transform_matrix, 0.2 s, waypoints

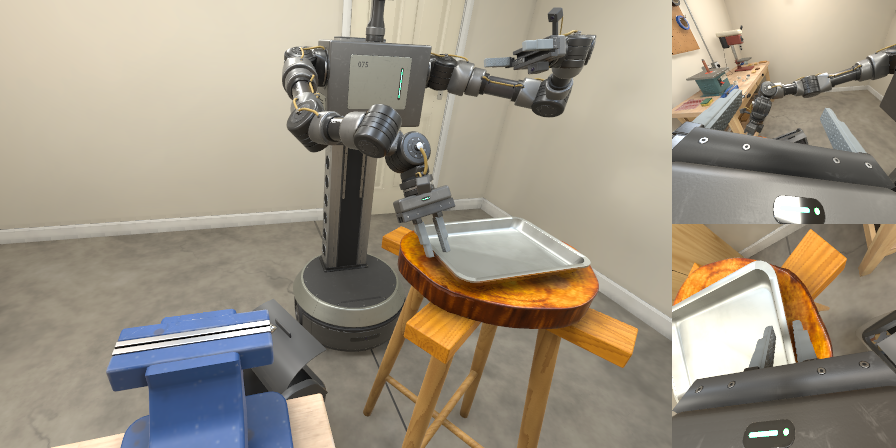R 770 -88 897, 51 22 -83, -1 -97 -26, 26. L 514 169 1259, 9 -99 -7, -94 -6 -34, 110. Camera 1299 -463 1264, -85 25 -47, 25 97 5
right matrix: 0.857 -0.013 0.515 0.770 -0.144 -0.966 0.216 -0.088 0.494 -0.259 -0.830 0.897; gripper: 0.026
left matrix: -0.334 -0.939 0.087 0.514 -0.095 -0.059 -0.994 0.169 0.938 -0.340 -0.070 1.259; gripper: 0.110

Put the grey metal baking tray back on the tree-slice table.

right matrix: 0.857 -0.013 0.515 0.772 -0.144 -0.966 0.215 -0.104 0.495 -0.258 -0.830 0.930; gripper: 0.064
left matrix: -0.335 -0.938 0.088 0.514 -0.095 -0.059 -0.994 0.170 0.938 -0.341 -0.070 1.259
